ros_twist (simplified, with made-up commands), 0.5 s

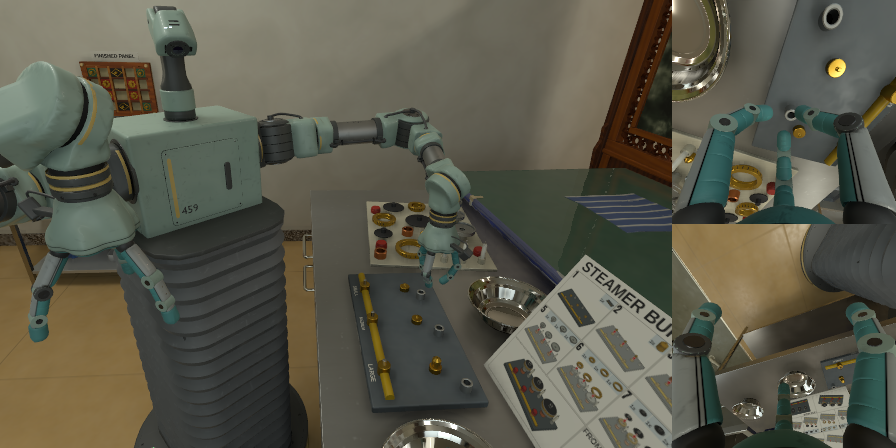R 367 -264 317, 0 0 -100, 0 100 0, 142, tips 0 -82 147, 71 41 147, -71 41 147. L 441 386 92, 1 -1 -100, 20 -98 1, 30, tips 0 23 146, 20 -12 147, -20 -12 146. Base. Camera 853 -349 641, -64 62 -45, 69 72 2

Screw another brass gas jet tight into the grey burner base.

right_twist: {linear: {x: 0.000, y: 0.001, z: 0.000}, angular: {x: 0.00, y: 0.00, z: 0.00}}
right_gripper: {position: 0.142}
right_thumb: {thumb_x: 0.000, thumb_y: 0.000, thumb_z: 0.000}
right_index: {index_x: 0.000, index_y: 0.000, index_z: 0.000}
right_middle: {middle_x: 0.000, middle_y: 0.000, middle_z: 0.000}
left_twist: {linear: {x: -0.167, y: 0.216, z: -0.018}, angular: {x: 0.00, y: 0.01, z: 1.52}}
left_gripper: {position: 0.030}
left_thumb: {thumb_x: 0.000, thumb_y: 0.000, thumb_z: 0.000}
left_index: {index_x: 0.000, index_y: 0.000, index_z: 0.000}
left_middle: {middle_x: 0.000, middle_y: 0.000, middle_z: 0.000}
cmd_vel: {linear: {x: 0.000, y: 0.000}, angular: {z: 0.000}}
